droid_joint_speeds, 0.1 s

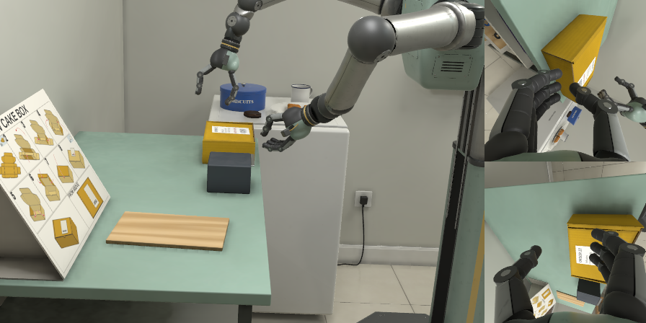R joints 108 25 -119 79 -55 11 -35, 701 -136 158, 29 16 -94, -96 -2 -29, 79, tips 0 -49 145, 23 49 146, 0 49 147, -23 48 146. L joints 91 46 -137 127 17 -43 -87, 526 68 82, 69 -48 -55, 52 -20 83, 12, tips 0 16 145, 23 -14 147, 0 -14 146, -23 -14 146. Torso joints 803. Base. Camera 588 1846 559, 1 -95 -30, -100 -2 4

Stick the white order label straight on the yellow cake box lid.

[0.11, 0.60, -0.07, 0.13, 0.20, 0.12, -0.48, 0.37, 0.000, 0.000, 0.000, 0.000, 0.000, 0.000, 0.000, -0.010, 0.004, 0.000, 0.000, 0.000, 0.03, 1.22, 0.95, -0.13, -1.55, 1.58, -0.17, 0.79, 0.000, 0.030, 0.000, 0.000, -0.031, 0.000, 0.000, -0.032, 0.000, 0.000, -0.031, 0.000, -0.003, 0.000, 0.000, 0.00]
